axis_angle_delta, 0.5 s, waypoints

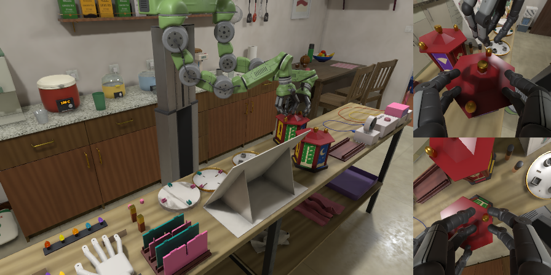R 517 139 211, 21 5 -98, -66 -73 -18, 20, tips 18 -19 146, 18 17 146, -18 18 146, -18 -19 145. L 521 251 180, 5 -82 -57, -100 -7 0, 80, tips 19 48 147, 18 -48 146, -18 -48 147, -18 48 147. Base. Camera 929 -1107 709, -53 71 -46, 80 60 0

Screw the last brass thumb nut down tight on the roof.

right position: -2.0 1.8 -1.6; rotation: 0.19 0.97 0.16 19.8; gripper: 2.6; thumb: 0.0 -0.2 0.1; index: 0.0 0.4 0.1; middle: 0.0 0.3 0.1; ring: 0.0 -0.3 0.1
left position: 0.0 0.0 -0.4; rotation: 0.00 0.62 -0.79 0.1; thumb: 0.0 0.0 0.0; index: 0.0 -0.1 0.0; middle: 0.0 0.0 0.0; ring: 0.0 -0.1 0.0
base: 0.0 0.0 0.0
